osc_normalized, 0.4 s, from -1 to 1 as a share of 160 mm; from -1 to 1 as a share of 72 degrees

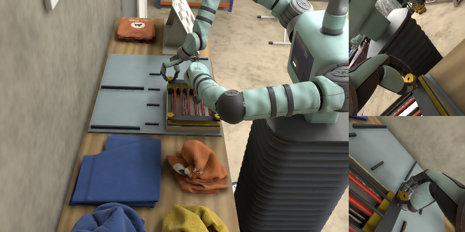R 529 -241 83, 1 0 -100, 100 -1 1, 19, tips 9 20 104, 20 52 105, 5 52 105. L 345 0 82, -1 0 -100, 100 -1 0, 19, tips 15 -23 104, 20 -54 105, 5 -55 105. Base. Camera 563 979 927, -4 -75 -66, -100 1 5

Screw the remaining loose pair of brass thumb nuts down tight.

[-0.008, -0.006, 0.000, -0.003, 0.005, -0.074, 0.34, -0.004, -0.034, 0.000, -0.001, 0.032, 0.000, 0.000, 0.030, 0.002, 0.003, -0.001, 0.002, -0.002, 0.000, -0.083, 0.36, -0.001, 0.030, 0.002, 0.001, -0.027, 0.002, 0.000, -0.021, 0.001, 0.000, 0.000, 0.000]
